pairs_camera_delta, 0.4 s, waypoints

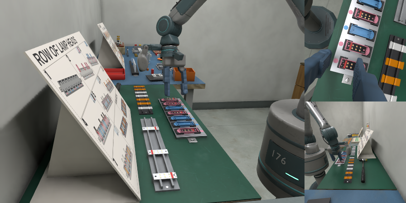R 65 -32 854, 0 100 3, -99 1 -14, 49. Base. Camera 310, 2 -94 -35

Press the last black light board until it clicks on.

position x=-18 y=-5 z=-2 rotation rx=+17.9 ry=-1.6 rz=+8.0 | base forward=+0 left=-1 turn_left=+0.0
